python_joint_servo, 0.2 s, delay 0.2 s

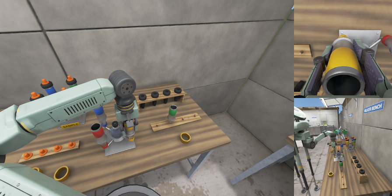R joints -63 103 72 133 69 94 107, 552 -36 156, 0 0 -100, -1 100 0, 40. Torso joints 617. Base. Head -17 40. Camera 238 -25 596, 73 -22 -64, -29 -96 0
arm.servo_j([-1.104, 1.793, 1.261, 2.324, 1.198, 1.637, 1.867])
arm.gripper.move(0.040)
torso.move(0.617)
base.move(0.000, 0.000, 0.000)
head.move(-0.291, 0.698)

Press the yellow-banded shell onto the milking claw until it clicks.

arm.servo_j([-1.102, 1.792, 1.263, 2.324, 1.201, 1.636, 1.866])
arm.gripper.move(0.066)
